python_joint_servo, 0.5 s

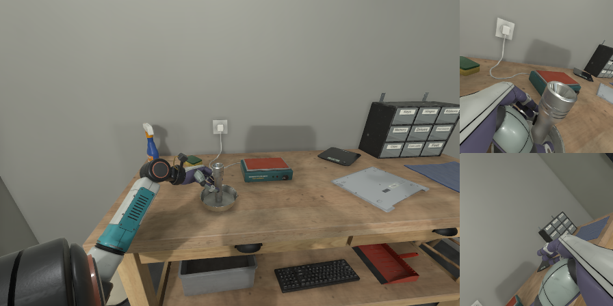R joints 50 55 -40 115 -103 17 -104, 566 -89 290, 11 99 -8, 98 -10 17, 93, tips 15 -10 122, 21 103 119, 4 105 123, -13 105 119, -28 101 98. L joints -3 36 47 104 70 -68 37, 455 523 86, 55 -62 -56, -73 -68 4, 52, tips 15 -14 122, 21 -81 123, 4 -81 123, -12 -81 120, -28 -83 106. Torso joints 362. Camera 117 70 455, 61 69 -40, 75 -66 0
right.servo_j([0.873, 0.963, -0.690, 2.006, -1.806, 0.302, -1.822])
right.gripper.move(0.093)
right.move_thumb(0.015, -0.010, 0.122)
right.move_index(0.021, 0.103, 0.119)
right.move_middle(0.004, 0.105, 0.123)
right.move_ring(-0.013, 0.105, 0.119)
right.move_little(-0.028, 0.101, 0.098)
left.servo_j([-0.058, 0.633, 0.819, 1.810, 1.215, -1.185, 0.641])
left.gripper.move(0.052)
left.move_thumb(0.015, -0.014, 0.122)
left.move_index(0.021, -0.081, 0.123)
left.move_middle(0.004, -0.081, 0.123)
left.move_ring(-0.012, -0.081, 0.120)
left.move_little(-0.028, -0.083, 0.106)
torso.move(0.362)

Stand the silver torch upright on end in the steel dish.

left.servo_j([-0.101, 0.696, 0.961, 1.757, 1.323, -1.272, 0.585])
left.gripper.move(0.075)
left.move_thumb(0.015, -0.003, 0.122)
left.move_index(0.021, -0.092, 0.122)
left.move_middle(0.004, -0.092, 0.123)
left.move_ring(-0.012, -0.093, 0.120)
left.move_little(-0.027, -0.092, 0.103)
